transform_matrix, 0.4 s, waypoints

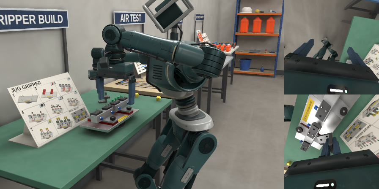R 362 -235 179, -1 1 -100, 99 14 -1, 10. L 381 383 316, 0 0 -100, 71 -71 0, 110. Base. Camera 532 1264 578, -25 -93 -27, -96 26 0
right matrix: -0.144 0.990 -0.008 0.362 0.990 0.144 0.006 -0.235 0.007 -0.007 -1.000 0.179; gripper: 0.010
left matrix: 0.707 0.707 0.001 0.381 0.707 -0.707 -0.003 0.383 -0.001 0.003 -1.000 0.316; gripper: 0.110
base: 0.000 0.000 0.000

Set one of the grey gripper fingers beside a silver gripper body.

right matrix: -0.610 0.792 -0.007 0.359 0.792 0.610 0.007 -0.187 0.010 -0.001 -1.000 0.184; gripper: 0.000
